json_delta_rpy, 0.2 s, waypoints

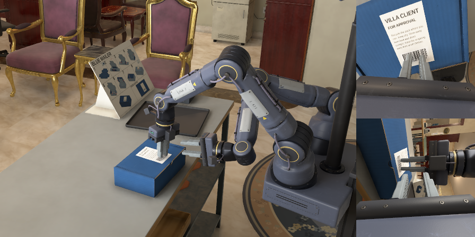R 415 306 146, 97 16 -18, 17 3 98, 30. L 505 322 97, 6 0 -100, -22 -97 -1, 14. Base. Camera -368 1472 945, 52 -74 -44, -81 -58 2

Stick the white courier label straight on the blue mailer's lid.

{"right": {"position": {"x": 0.8, "y": 0.4, "z": -1.8}, "rotation": {"roll": 0.0, "pitch": -0.1, "yaw": 0.0}}, "left": {"position": {"x": -0.8, "y": -0.4, "z": -15.0}, "rotation": {"roll": -0.2, "pitch": -0.2, "yaw": 0.1}}, "base": {"forward": 0.0, "left": -0.7, "turn_left": 0.0}}
